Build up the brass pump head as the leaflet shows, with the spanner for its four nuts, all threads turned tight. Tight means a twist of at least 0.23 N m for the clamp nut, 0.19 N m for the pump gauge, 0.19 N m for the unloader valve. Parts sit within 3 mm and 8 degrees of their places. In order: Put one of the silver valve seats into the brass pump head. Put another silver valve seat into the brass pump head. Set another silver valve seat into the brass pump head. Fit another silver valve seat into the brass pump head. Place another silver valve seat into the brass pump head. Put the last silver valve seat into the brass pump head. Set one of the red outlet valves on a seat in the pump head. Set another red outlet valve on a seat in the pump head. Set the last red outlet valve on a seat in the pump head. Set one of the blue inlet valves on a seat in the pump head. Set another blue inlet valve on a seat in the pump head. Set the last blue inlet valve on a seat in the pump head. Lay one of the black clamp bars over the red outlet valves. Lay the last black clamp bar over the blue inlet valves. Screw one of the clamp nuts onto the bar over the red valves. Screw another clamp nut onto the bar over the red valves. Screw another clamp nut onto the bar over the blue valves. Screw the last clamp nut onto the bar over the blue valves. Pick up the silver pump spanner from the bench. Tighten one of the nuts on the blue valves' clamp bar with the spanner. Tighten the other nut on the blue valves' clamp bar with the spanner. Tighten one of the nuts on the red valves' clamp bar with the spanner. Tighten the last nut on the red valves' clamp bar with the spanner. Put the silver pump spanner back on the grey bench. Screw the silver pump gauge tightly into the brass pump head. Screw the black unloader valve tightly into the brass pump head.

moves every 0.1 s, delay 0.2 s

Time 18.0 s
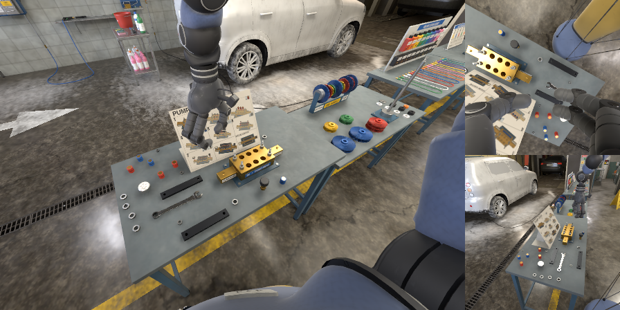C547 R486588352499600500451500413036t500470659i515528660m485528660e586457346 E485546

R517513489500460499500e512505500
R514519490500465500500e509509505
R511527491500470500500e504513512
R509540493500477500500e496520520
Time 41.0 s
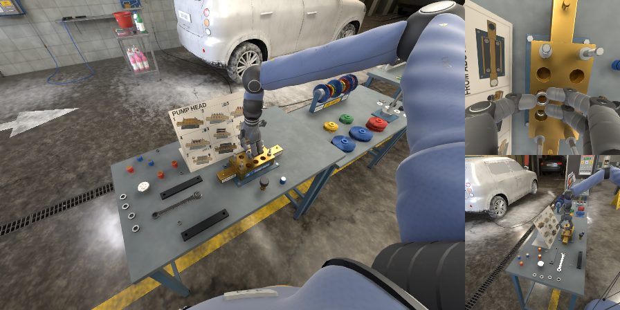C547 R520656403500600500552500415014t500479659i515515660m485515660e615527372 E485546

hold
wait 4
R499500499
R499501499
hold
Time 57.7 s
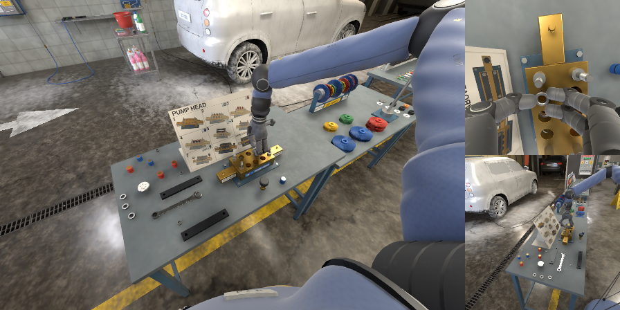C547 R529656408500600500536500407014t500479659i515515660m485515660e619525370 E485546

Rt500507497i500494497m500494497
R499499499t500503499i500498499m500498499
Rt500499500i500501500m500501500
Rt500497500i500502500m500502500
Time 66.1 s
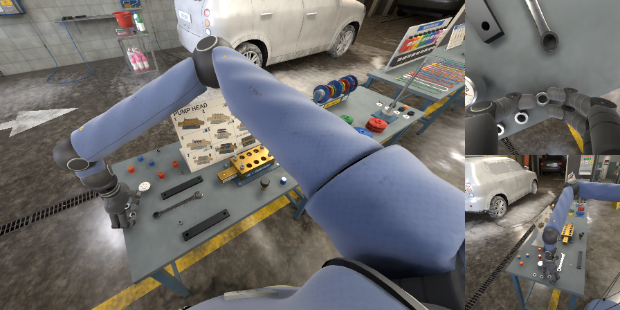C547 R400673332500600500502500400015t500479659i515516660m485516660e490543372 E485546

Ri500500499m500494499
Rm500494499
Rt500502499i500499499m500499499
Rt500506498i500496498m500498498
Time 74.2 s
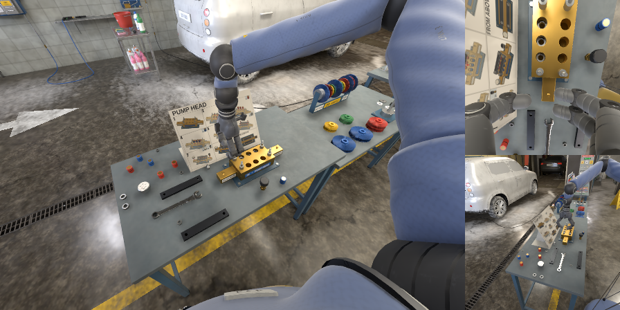C547 R493634386500600500551499414036t500470659i515528660m485528660e593511377 E485546

R459490504e464495505
R467492503
R477494502
R485495501
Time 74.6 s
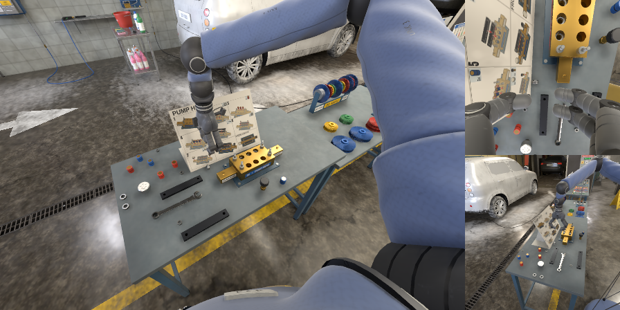C547 R474630389500600499551499414036t500470659i515528660m485528660e575509380 E485546

R492497499
hold
hold
hold
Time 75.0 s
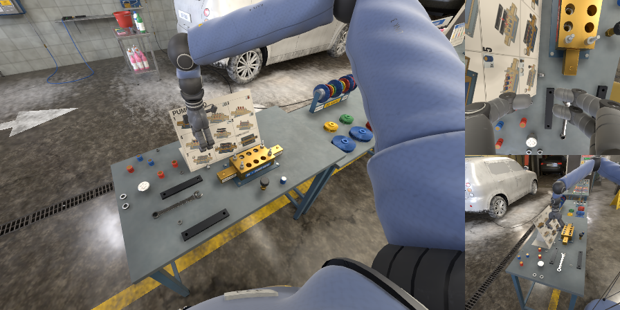C547 R467629390500600500551500414036t500470659i515528660m485528660e569508380 E485546

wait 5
R499493499
R499486499
R499483499501500500500
R500486498
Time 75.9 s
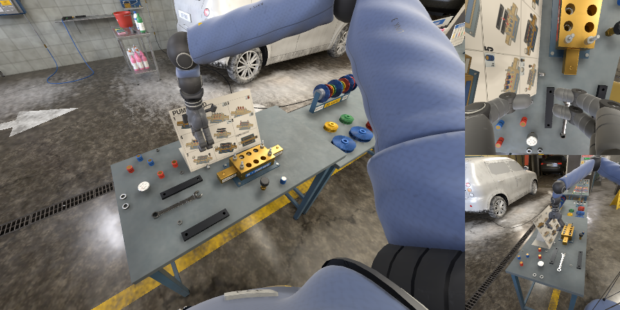C547 R467627390500600500551500414036t500470659i515528660m485528660e569508380 E485546

R500491499
hold
hold
hold
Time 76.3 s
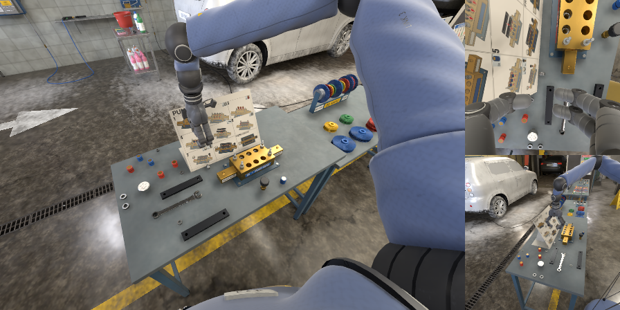C547 R467623390500600501551501414036t500470659i515528660m485528660e570505379 E485546

hold
Rt500493507i500507507m500507507
Rt500475517i500526517m500526517
Rt500454520i500548519m500548519
Rt500452512i500553510m500553510
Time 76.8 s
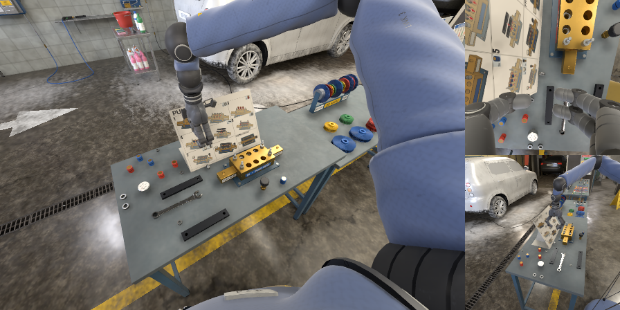C547 R467623390500600500551500414038t500469660i515530661m485529661e570505379 E485546

Rt500466503m500537502
Rt500480497i500517498
Ri500506499m500506499
Rt500495498
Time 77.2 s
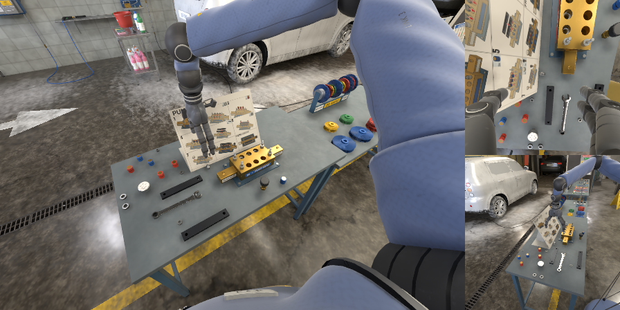C547 R467623390500600500551500414144t500418679i515585679m485585679e570505379 E485546

R500499498t500503499i500496500m500496500
R504503496t500512500i500488500m500488500
R509508492t500512500i500488500
R517515488t500510499i500489499m500490499e515508501
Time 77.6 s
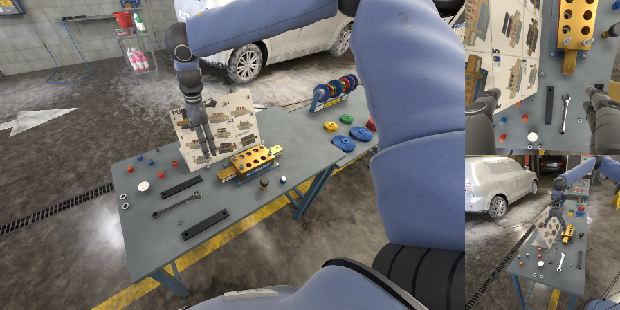C547 R467623390500600500551500414152t500410677i515590678m485590678e570505379 E485546

R523521485t500502500i500501500m500501500
R527526483500499500500t500502502i500497501m500497501
R527531483t500499500i500497500m500496500
R522538486t500502499i500496499m500497499
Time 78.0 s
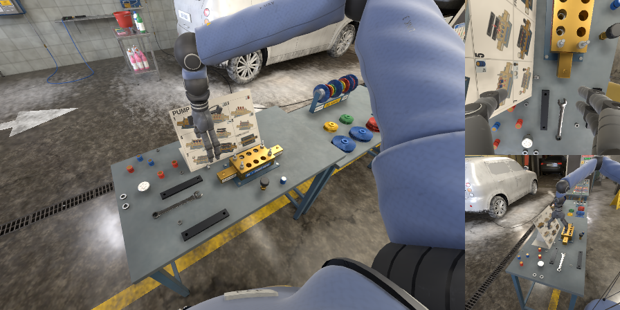C547 R474629386500600501551501414131t500423677i515576678m485577678e576507379 E485546

R516544489t500502499i500497499m500498499e509528506
R509542492t500502500i500499500m500499500
R504535496t500509501i500493501m500493501
R501525498t500501500i500498500m500499500
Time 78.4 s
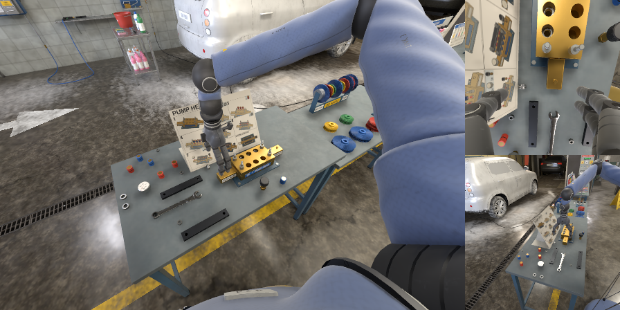C547 R483645381500600501552501414128t500424677i515574678m485575678e582517381 E485546

R500516498t500505501i500495501m500495501
R500506498t500497499i500503499m500502499
hold
R499499498
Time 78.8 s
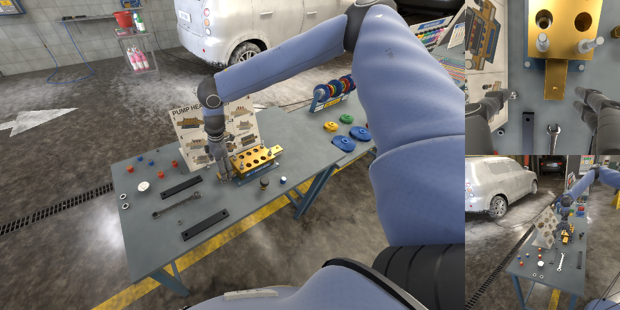C547 R485657380500600500552500414120t500428677i515570678m485571679e582525383 E485546

R499499499i500502500
Rm500501500
hold
hold
hold
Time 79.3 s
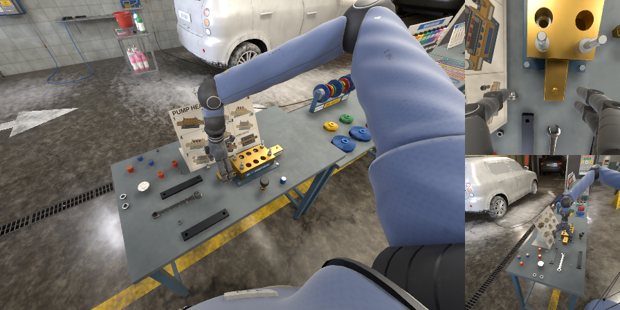C547 R485657380500600501552501414125t500426676i515573678m485573678e582525383 E485546

R499505499
R499511499
R499515498
R499515499500500500500e496509502
R498513498e495507502
R497509497e497508502
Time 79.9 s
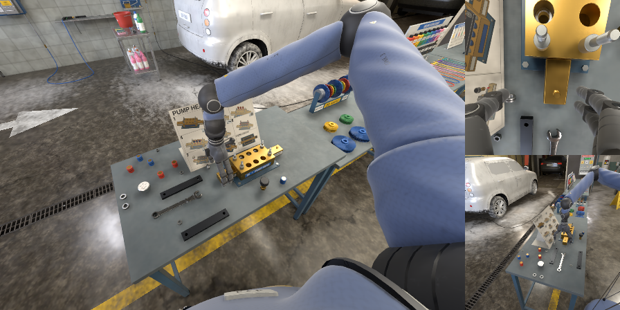C547 R485662380500600500552500414125t500426676i515573678m485573678e581528384 E485546

R495504496
R494501496
R494499496
R494498495
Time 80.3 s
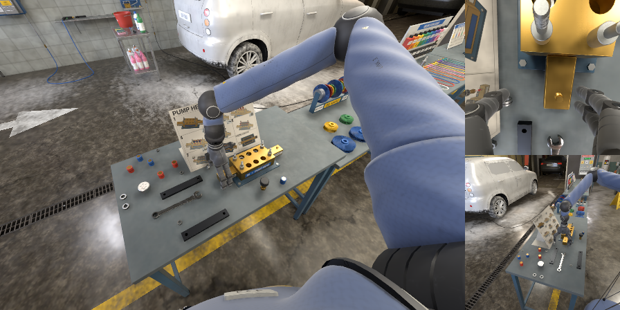C547 R484666379500600500552500414125t500426676i515573678m485573678e579531385 E485546

R494497495
R494496496
R496490497
R498481498
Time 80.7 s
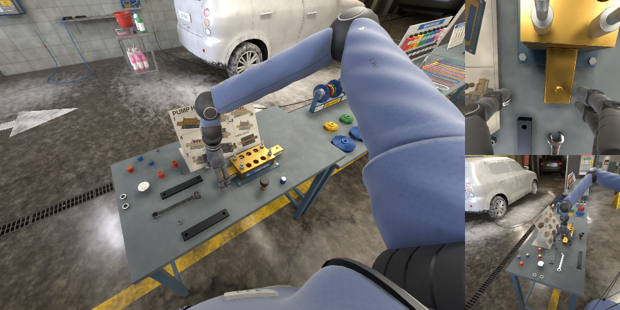C547 R481666378500600500552500414125t500426676i515573678m485573678e577531385 E485546

R499472499
R499469499
R499473499e505484496
R499480498e504488497
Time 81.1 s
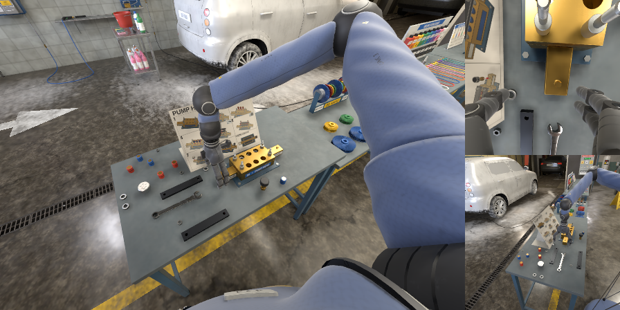C547 R480660377500600500552501414125t500426676i515573678m485573678e578527384 E485546

R499490499e501493498
R499496499e500498499
Re500501500
hold
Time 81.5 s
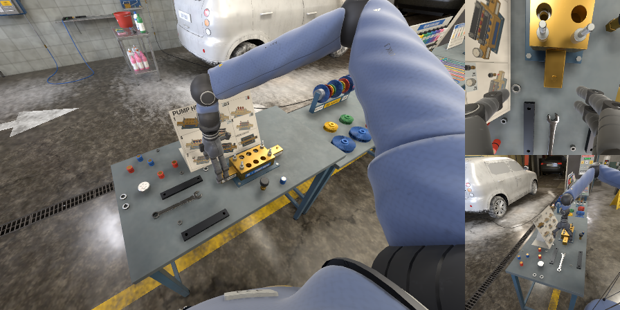C547 R480651377500600501552501414125t500426676i515573678m485573678e578521383 E485546

hold
R500499499
hold
hold
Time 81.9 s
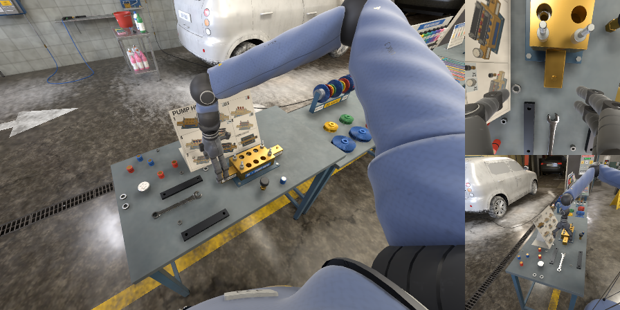C547 R480651377500600500552500414125t500426676i515573678m485573678e578521383 E485546

R497505498
R495511496
R493518495
R492521495
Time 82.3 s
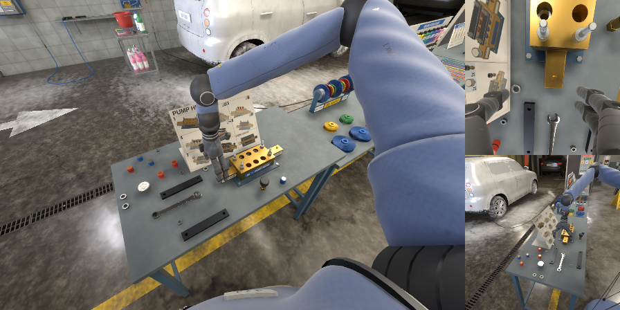C547 R480653377500600500552500414125t500426676i515573678m485573678e578521383 E485546

R493520495
R496516496500500500500
R498512498
R499511498
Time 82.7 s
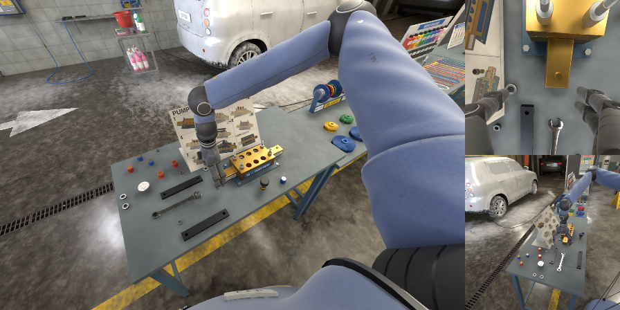C547 R477661375500600500552500414125t500426676i515573678m485573678e574528385 E485546

R499509499
R499506499
R500504499
R500503498
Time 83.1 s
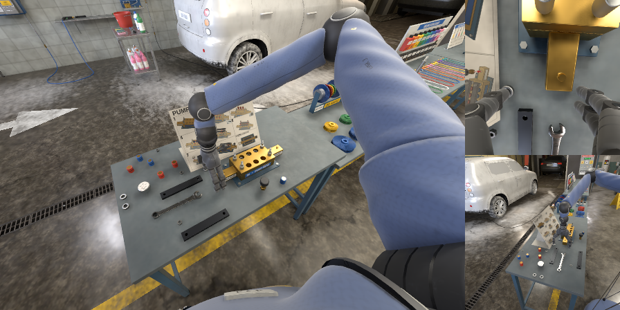C547 R477666375500600500552500414125t500426676i515573678m485573678e573531386 E485546

hold
hold
R501501497
R502501495t500501501
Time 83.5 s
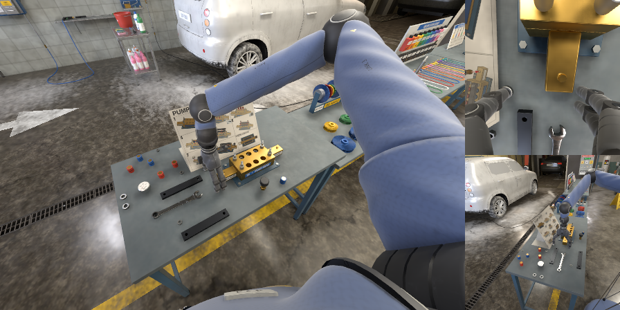C547 R477667376499600501552501414126t500425676i515573678m485573678e573532386 E485546

R503501494
R504500493
R504500493t500504501
R504500493t500505501e503500500
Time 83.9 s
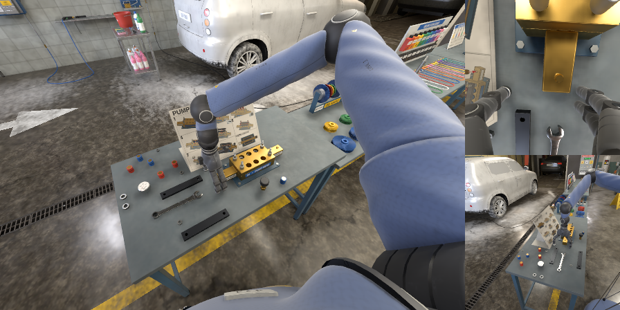C547 R478667374499600501552502414128t500422676i515573678m485573678e574533386 E485546

R504500494e503500500
R503499494t500505501e503501500
R502496496t500505501e502499499
R500491498t500505501
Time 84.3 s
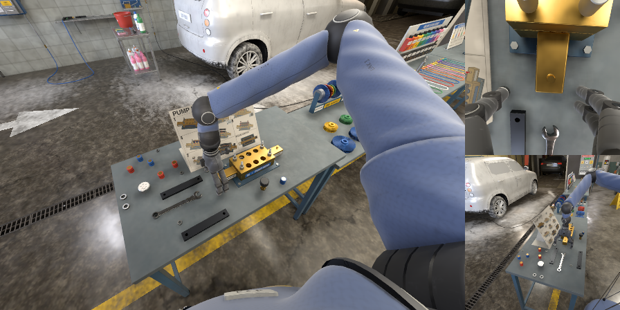C547 R480667372499600501552501414127t500424676i515573678m485573678e575532386 E485546

R499485499t500502500
R499481499t500498499
R500483498
R500486498
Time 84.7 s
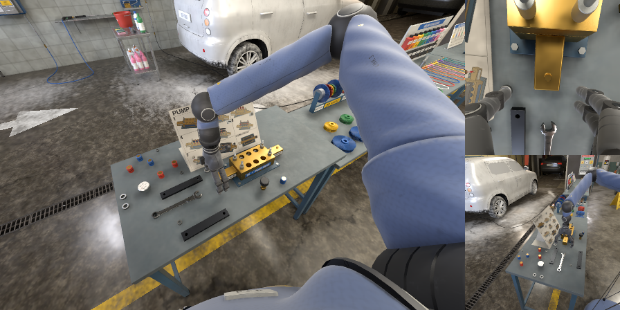C547 R480663372500600500552500414122t500429677i515573678m485573678e575530385 E485546

R499491499
hold
hold
hold
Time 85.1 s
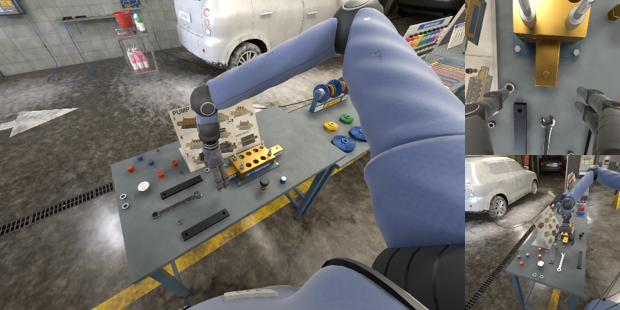C547 R480658372500600500552500414125t500426676i515573678m485573678e576526384 E485546

hold
Rt500499500i500501500m500501500
Rt500494501i500505501m500505501
Rt500488501i500511501m500507501
Rt500488501i500513500m500515500
Rt500489500i500507501m500511500
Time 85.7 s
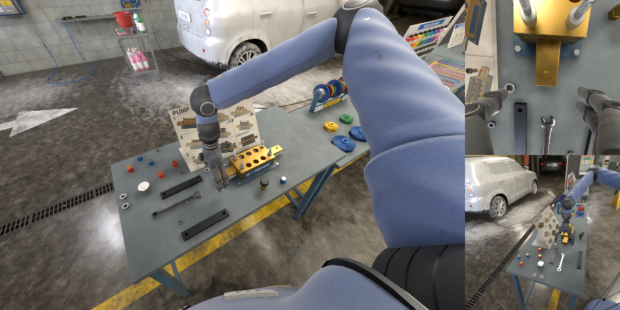C547 R480658372500600500552500414131t500422677i515576678m485576678e576526384 E485546

Ri500507499m500509499
Rt500496499m500503500
hold
hold
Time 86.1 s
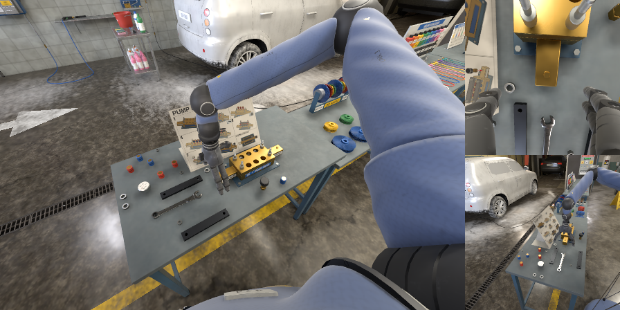C547 R480658372500600500552500414152t500409677i515588679m485590678e576526384 E485546

R497497501500492500500t500508500i500491500m500491500
R495494504500483500500t500512500i500488500m500488500
R492490508500473500500t500512500i500488500m500489500e495489499
R490488510500465500500t500509500i500489500m500490500e491484498
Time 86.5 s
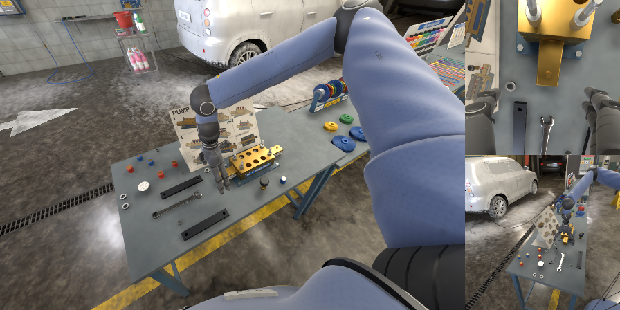C547 R479658372500600500558500418150t500413677i515585678m485586679e576526384 E485546

R488486512500458500500t500507500i500489500m500489500e489482497
R488486513500456500500t500506500i500489500m500489500e490484497
R487485513501455500500t500506500i500489500m500489500e489483497
R488486513501456500500t500506500i500489500m500489500e488484497
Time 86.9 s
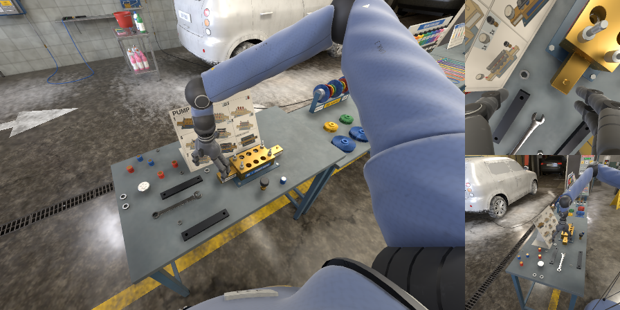C547 R476653377500600500591500459123t500425677i515570678m485572679e572520384 E485546

R490494511500460500500t500507500i500488500m500489500e489489498
R491502509500467500500t500508500i500488500m500489500
R493513506500477500500t500508500i500488500m500489500
R496521504500485500500t500509500i500488496m500489499
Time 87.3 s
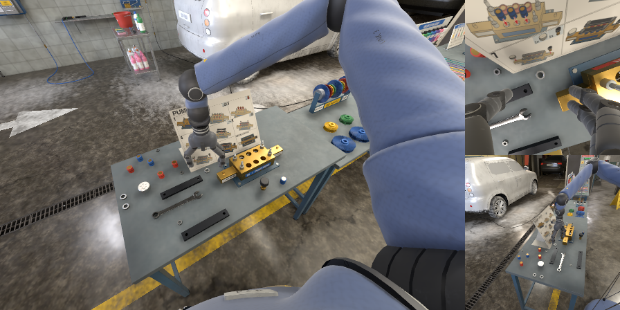C547 R471650383500600500599500517103t500433677i515557678m485559678e567513382 E485546

R498520501500492500500t500509499i500488490m500488493
R499514500t500509499i500488484m500488488
R499507499t500509500i500489486m500487484
R499502498501500500500t500512494i500489491m500489488
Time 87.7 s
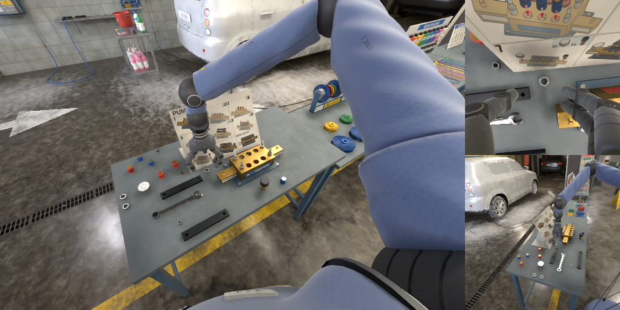C547 R470658384501600499593500536077t500443677i515541672m485544675e563516383 E485546

Rt500512490i500496497m500491493
Rt500512486i500497499m500497498
Rt500512487i500498500m500497499
R500499500t500510491
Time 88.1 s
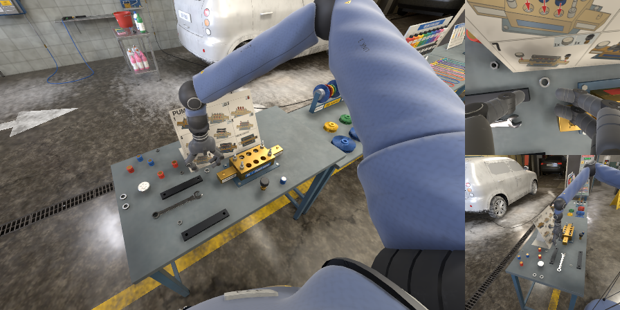C547 R470659384500600500593500536050t500458670i515531661m485531661e562518384 E485546

Rt500504499i500498499
Rt500498505i500496499m500496499
Rt500497501i500499500m500499500
Rt500501497
